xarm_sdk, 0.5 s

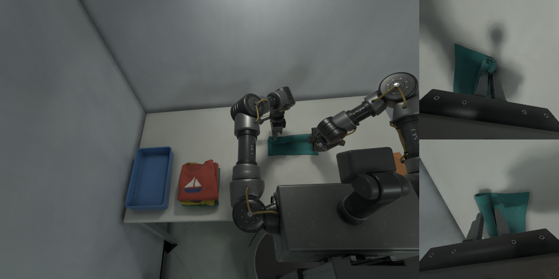R 513 -83 54, 55 4 -83, -83 1 -55, 26. L 555 88 28, -22 1 -97, 97 -3 -22, 8. Base. Camera -127 278 1074, 55 13 -83, 1 -99 -14
right.set_servo_cartesian([513.4, -83.3, 53.9, -146.3, 2.3, -89.1])
right.set_gripper_position(201)
left.set_servo_cartesian([555.4, 87.7, 27.7, -167.0, 0.0, 88.5])
left.set_gripper_position(61)
base.move(0.0, 0.0, 0.0)

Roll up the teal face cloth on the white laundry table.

right.set_servo_cartesian([532.0, -83.0, 68.6, -166.2, 0.9, -90.4])
right.set_gripper_position(224)
left.set_servo_cartesian([555.4, 87.9, 27.4, -167.1, 0.0, 88.5])
left.set_gripper_position(58)
base.move(-0.1, 0.0, 0.0)
